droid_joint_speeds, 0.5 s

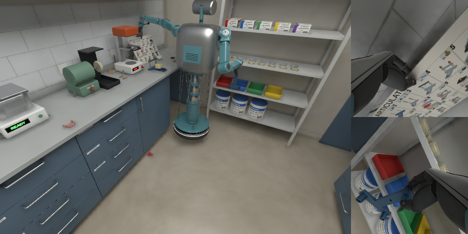R joints -38 10 30 127 45 -48 -46, 265 -395 857, 20 -21 -96, 94 31 13, 24, tips 15 26 124, 23 65 125, 6 66 125. L joints 102 44 76 63 -91 -78 -29, 172 786 1150, -20 -27 -94, -11 -95 29, 0, tips 14 -39 124, 22 -50 125, 2 -52 124. Torso joints 385. Base. Camera -1688 -536 1580, 74 34 -58, 42 -91 1

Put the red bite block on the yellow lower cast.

[0.00, 0.00, 0.00, 0.00, 0.00, 0.00, 0.00, 0.90, 0.000, 0.000, 0.000, 0.000, 0.000, 0.000, 0.000, 0.000, 0.000, 0.01, -0.19, -0.04, 0.36, 0.02, -0.02, -0.18, 1.00, 0.000, 0.000, 0.000, 0.000, 0.000, 0.000, 0.000, 0.000, 0.000, 0.000, 0.000, 0.000, 0.000]
